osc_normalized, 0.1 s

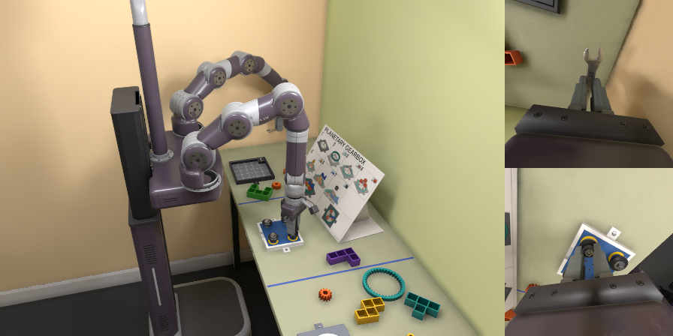R 368 -237 58, 0 0 -100, -76 -65 0, 20. L 513 445 120, -1 0 -100, -6 100 0, 13. Base. Camera -23 -1350 1040, 18 83 -52, 97 -23 -2

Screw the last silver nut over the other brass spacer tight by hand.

[-0.007, -0.004, -0.001, 0.000, 0.000, 0.000, 0.58, 0.000, 0.000, 0.000, 0.000, 0.000, 0.000, 1.00, 0.000, 0.000, 0.000]
